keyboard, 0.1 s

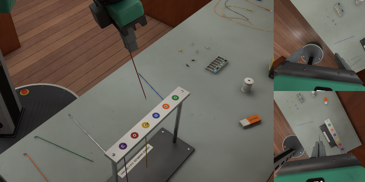R -10 386 506, 22 97 13, 49 0 -87, 3. L 43 431 931, 0 100 0, -1 0 -100, 110. Camera 718, 1 72 70, 100 -1 0

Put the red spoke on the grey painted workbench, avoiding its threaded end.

R> a1 f16 w13 i1 e3 l2 x2
